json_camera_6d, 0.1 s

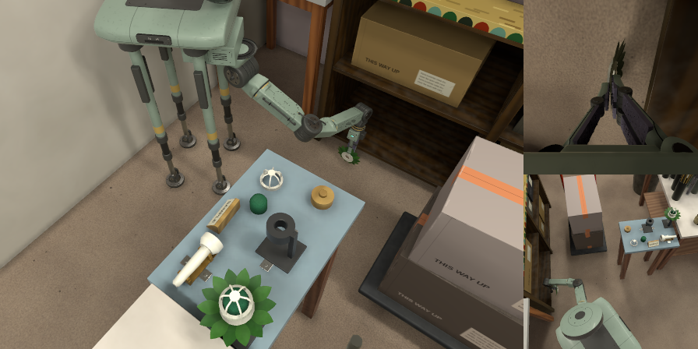R 459 -129 1997, -7 68 73, 58 -57 58, 3. Base. Camera 1669, -1 -59 -81
{"arm": {"position": [0.459, -0.129, 1.997], "rotation": [-0.812, -0.464, 0.355, 0.580, -0.572, 0.580], "gripper": 0.003}, "base": [0.000, 0.000, 0.000]}

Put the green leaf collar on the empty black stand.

{"arm": {"position": [0.453, -0.129, 1.985], "rotation": [-0.811, -0.465, 0.355, 0.581, -0.571, 0.580], "gripper": 0.000}, "base": [0.000, 0.000, 0.000]}
